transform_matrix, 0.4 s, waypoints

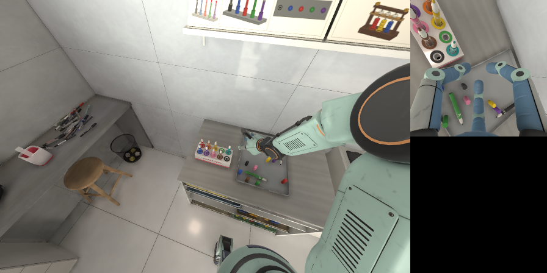R 498 152 185, 51 34 -79, 61 -79 6, 30, tips 0 -23 147, 20 12 146, -20 12 146. Base. Camera 41 233 787, 58 19 -79, 31 -95 0
matrix: 0.606 0.614 0.506 0.498 0.515 -0.788 0.338 0.152 0.606 0.055 -0.793 0.185; gripper: 0.030; thumb: 0.000 -0.023 0.147; index: 0.020 0.012 0.146; middle: -0.020 0.012 0.146
base: 0.000 0.000 0.000

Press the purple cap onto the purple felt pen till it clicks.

matrix: 0.895 0.192 0.403 0.524 0.204 -0.979 0.016 0.058 0.398 0.068 -0.915 0.164
